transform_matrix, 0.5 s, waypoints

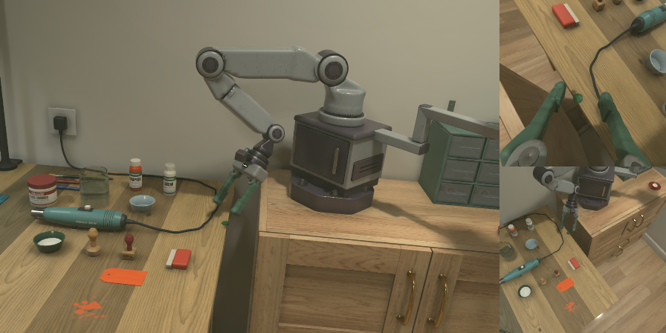R 279 -106 55, 63 -1 -78, -1 -100 1, 55. Camera 1016 721 601, -65 -67 -37, -74 67 8
matrix: 0.775 -0.006 0.632 0.279 0.004 -1.000 -0.014 -0.106 0.632 0.014 -0.775 0.055; gripper: 0.055

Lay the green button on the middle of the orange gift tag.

matrix: 0.776 -0.005 0.631 0.286 0.005 -1.000 -0.014 -0.093 0.631 0.014 -0.776 0.029; gripper: 0.014
